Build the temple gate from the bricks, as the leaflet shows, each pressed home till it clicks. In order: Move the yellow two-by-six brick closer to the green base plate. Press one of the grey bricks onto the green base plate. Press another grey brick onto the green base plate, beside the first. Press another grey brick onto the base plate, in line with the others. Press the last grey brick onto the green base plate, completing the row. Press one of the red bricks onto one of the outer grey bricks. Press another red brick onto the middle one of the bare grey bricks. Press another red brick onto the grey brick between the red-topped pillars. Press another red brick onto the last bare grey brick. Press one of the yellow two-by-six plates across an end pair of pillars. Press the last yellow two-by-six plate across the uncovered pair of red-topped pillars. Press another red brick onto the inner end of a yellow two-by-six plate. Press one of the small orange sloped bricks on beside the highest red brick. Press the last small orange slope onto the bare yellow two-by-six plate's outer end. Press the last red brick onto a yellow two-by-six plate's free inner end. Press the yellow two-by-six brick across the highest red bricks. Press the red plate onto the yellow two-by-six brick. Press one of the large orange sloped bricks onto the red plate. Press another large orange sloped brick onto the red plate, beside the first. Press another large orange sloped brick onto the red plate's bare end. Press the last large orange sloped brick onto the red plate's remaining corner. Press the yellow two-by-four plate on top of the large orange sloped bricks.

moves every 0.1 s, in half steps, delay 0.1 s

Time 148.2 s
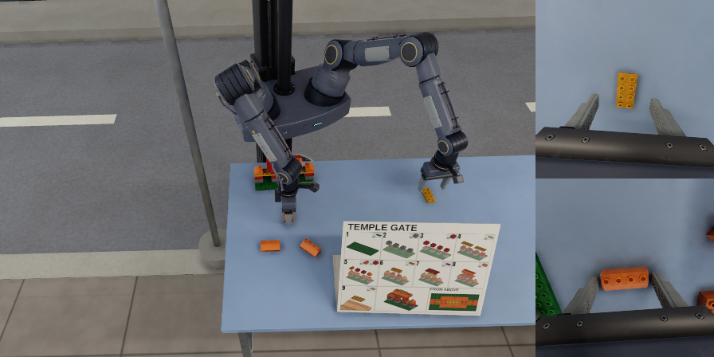C551 R515796454501600500502500400078e476674479 L644789473500600500401500485074e617680528

hold
R499498501500500500460
R499498501500500500490
R500498500500500500490
R500486500499504501490
R500464503500510500500
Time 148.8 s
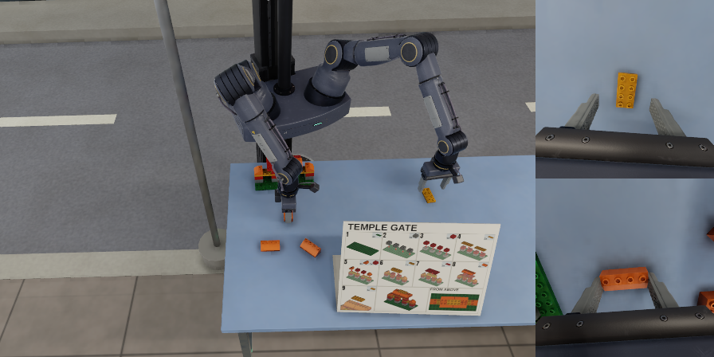C551 R515796454500600500502500400062e476674479 L644789473500600500401500485074e617680528

R500446508499520499500
R500440514500532500500
R501440520500538500500
R502442521500542500500
R502442524500542500500
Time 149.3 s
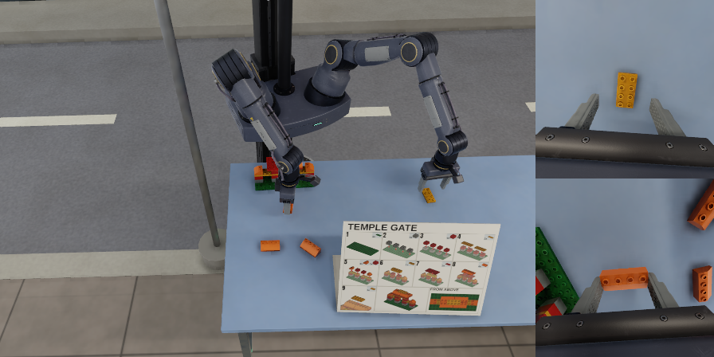C551 R515784456500600500481500402062e475665486 L644789473500600500401500485074e617680528

R502442527500542500500
R502446530500540500500
R502450532501540501500
R503454538501540501500
R504462545500540500500
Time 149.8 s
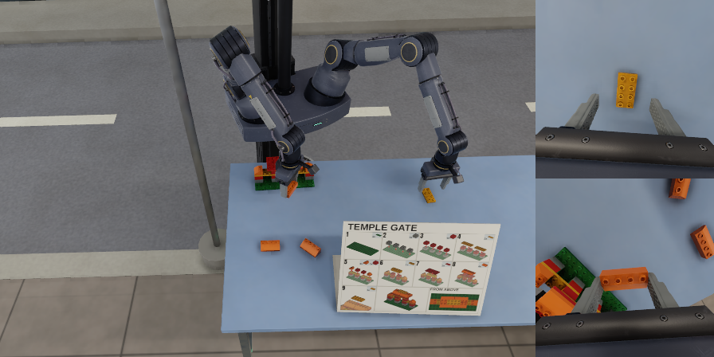C551 R516770462500600499447499415062e474655497 L644789473500600500401500485074e617680528

R504470554500542500500
R506478558500540500500
R506486558500540500500
R506492561501542499500
R506496561501540499500
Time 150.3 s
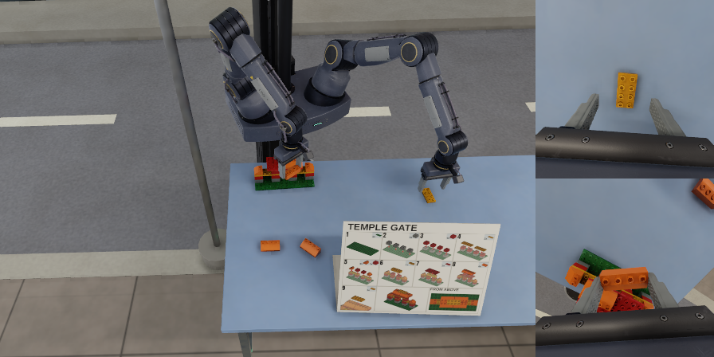C551 R518763476499600499420499440062e474648507 L644789473500600500401500485074e617680527

R505500562500540500500
R505504562500540500500
R506506561500540500500
R506508558500540500500e512494514
R506510558500540500500
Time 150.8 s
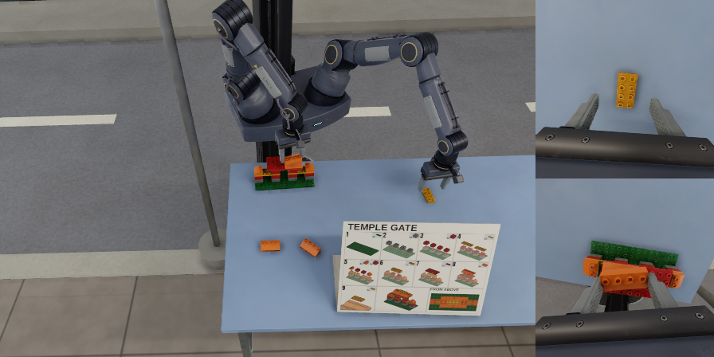C551 R519764491500600500404500473062e476644515 L645789473500600500401500485074e617680527

R503508544501532499500
R501502523
R499500507
hold
hold
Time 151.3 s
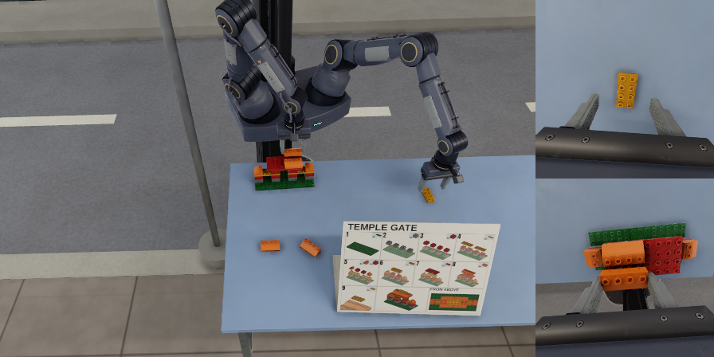C551 R520765500500600500400500494062e478643517 L645789473500600500401500485074e617680527

R499508501
R497518503
R497524500
R499524499
R499518499
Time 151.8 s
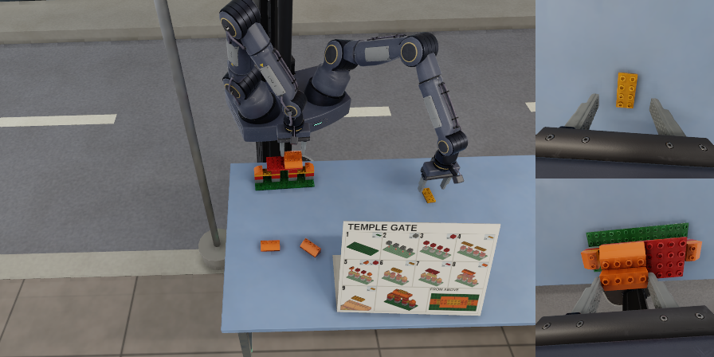C551 R520769500500600500400500494062e481644515 L645789473500600500401500485074e617680527

R499516501
R499516501
R499520501
R499526501
R499526501
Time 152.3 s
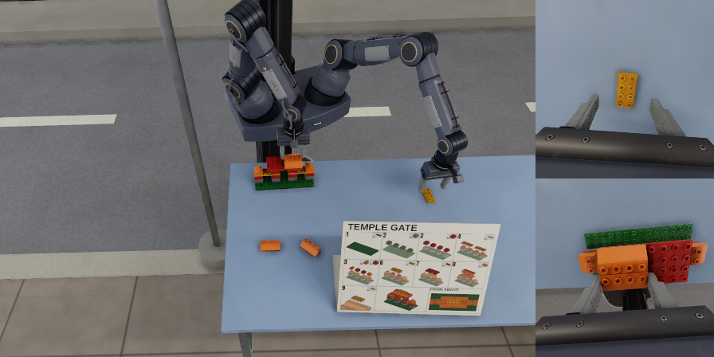C551 R520773500500600500400500494062e484645513 L644788473500600500401500485074e617680527

R499514501
R499504501
R499500501
hold
hold
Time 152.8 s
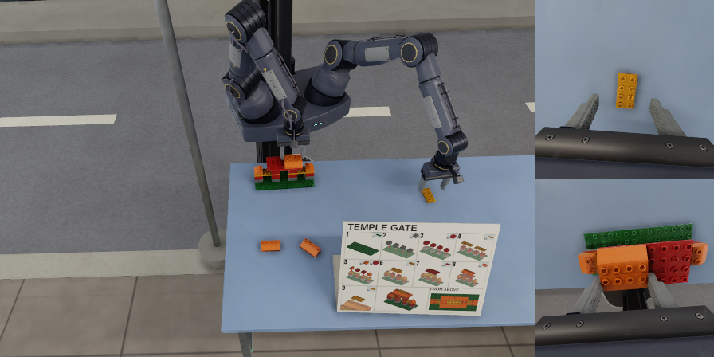C551 R520773499500600500400500494062e484645513 L645789473500600500401500485074e617680527

hold
R497500503499500501511
hold
hold
hold
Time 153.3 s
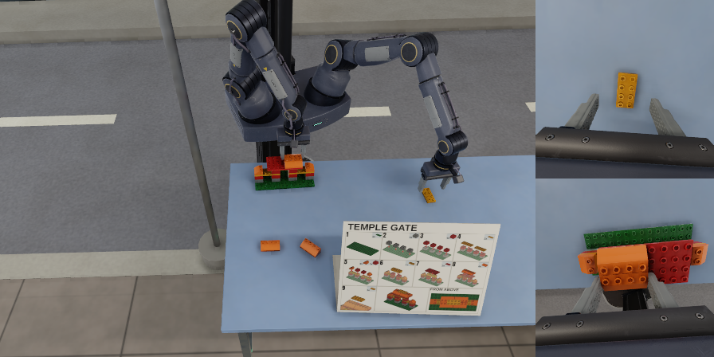C551 R520773500500600500400500494062e485645513 L645789473500600500401500485074e617680527

hold
R499500501500500500500
R500496500
R500474500
R500450494500496500500
